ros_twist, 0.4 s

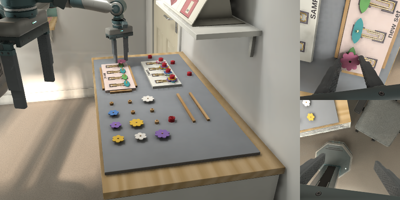R 396 -195 311, 0 0 -100, 0 -100 0, 128. L 371 685 63, 0 0 -100, -74 -67 0, 48. Base. Camera 753 -792 616, -14 88 -46, 99 15 -1

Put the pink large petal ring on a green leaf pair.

right_twist: {linear: {x: 0.000, y: 0.000, z: 0.000}, angular: {x: 0.00, y: 0.00, z: 0.00}}
right_gripper: {position: 0.128}
left_twist: {linear: {x: 0.001, y: -0.003, z: 0.000}, angular: {x: 0.00, y: 0.00, z: 0.00}}
left_gripper: {position: 0.045}
cmd_vel: {linear: {x: 0.000, y: 0.000}, angular: {z: 0.000}}
